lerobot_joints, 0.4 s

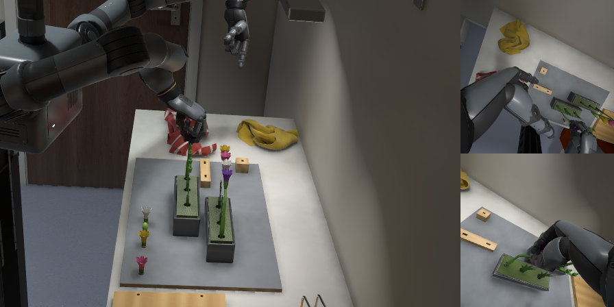R joints 119 26 -96 101 -103 68 -78, 432 142 229, 1 2 -100, 100 7 1, 1, tips 17 37 123, 24 55 124, 6 53 124, -14 43 56. L joints 35 97 -24 71 -61 102 -112, 486 423 388, -11 -85 -52, -26 -48 84, 70, tips 17 12 122, 29 -105 124, 6 -44 75, -13 -41 66. Torso joints 726. Base. Camera 752 -1475 1092, -11 87 -48, 98 18 9
{"right_j1.pos": 118.7, "right_j2.pos": 26.0, "right_j3.pos": -96.2, "right_j4.pos": 101.3, "right_j5.pos": -103.1, "right_j6.pos": 67.6, "right_j7.pos": -77.8, "right_grip.pos": 1, "right_thumb_x.pos": 16.8, "right_thumb_y.pos": 36.7, "right_thumb_z.pos": 123.1, "right_index_x.pos": 24.2, "right_index_y.pos": 54.6, "right_index_z.pos": 124.1, "right_middle_x.pos": 5.6, "right_middle_y.pos": 53.3, "right_middle_z.pos": 123.8, "right_ring_x.pos": -13.5, "right_ring_y.pos": 42.6, "right_ring_z.pos": 56.2, "left_j1.pos": 35.2, "left_j2.pos": 97.3, "left_j3.pos": -23.7, "left_j4.pos": 71.4, "left_j5.pos": -60.8, "left_j6.pos": 101.9, "left_j7.pos": -111.6, "left_grip.pos": 73, "left_thumb_x.pos": 16.6, "left_thumb_y.pos": 12.4, "left_thumb_z.pos": 122.0, "left_index_x.pos": 28.9, "left_index_y.pos": -104.9, "left_index_z.pos": 123.9, "left_middle_x.pos": 5.6, "left_middle_y.pos": -44.0, "left_middle_z.pos": 74.9, "left_ring_x.pos": -13.2, "left_ring_y.pos": -40.7, "left_ring_z.pos": 66.1, "t1.pos": 725.9, "forward.pos": 0.0, "left.pos": 0.0, "turn_left.pos": 0.0}

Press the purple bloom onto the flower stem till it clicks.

{"right_j1.pos": 118.5, "right_j2.pos": 25.8, "right_j3.pos": -96.3, "right_j4.pos": 101.2, "right_j5.pos": -103.1, "right_j6.pos": 67.5, "right_j7.pos": -77.8, "right_grip.pos": 4, "right_thumb_x.pos": 16.7, "right_thumb_y.pos": 35.4, "right_thumb_z.pos": 123.1, "right_index_x.pos": 24.2, "right_index_y.pos": 56.7, "right_index_z.pos": 124.0, "right_middle_x.pos": 5.6, "right_middle_y.pos": 54.4, "right_middle_z.pos": 123.6, "right_ring_x.pos": -13.4, "right_ring_y.pos": 42.6, "right_ring_z.pos": 56.1, "left_j1.pos": 35.3, "left_j2.pos": 97.3, "left_j3.pos": -23.7, "left_j4.pos": 71.3, "left_j5.pos": -60.8, "left_j6.pos": 102.0, "left_j7.pos": -111.6, "left_grip.pos": 74, "left_thumb_x.pos": 16.7, "left_thumb_y.pos": 12.1, "left_thumb_z.pos": 122.2, "left_index_x.pos": 28.8, "left_index_y.pos": -104.6, "left_index_z.pos": 123.9, "left_middle_x.pos": 5.6, "left_middle_y.pos": -44.1, "left_middle_z.pos": 74.3, "left_ring_x.pos": -13.2, "left_ring_y.pos": -40.6, "left_ring_z.pos": 66.2, "t1.pos": 725.4, "forward.pos": -0.1, "left.pos": 0.0, "turn_left.pos": 0.0}
